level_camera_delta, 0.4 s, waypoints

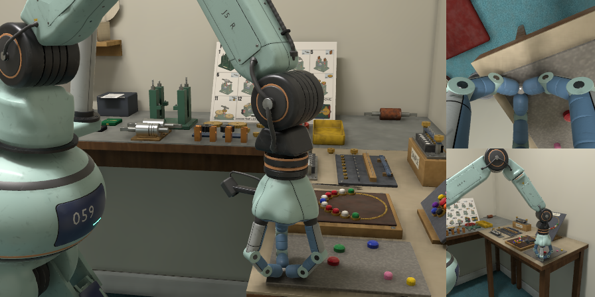R 82 365 690, 0 100 0, 89 0 47, 7, tips 0 -11 133, 10 6 134, -10 6 133. Camera 367, 0 25 97, 100 1 0

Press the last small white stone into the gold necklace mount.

R500491501500499500493t500504497i495497496m506497496
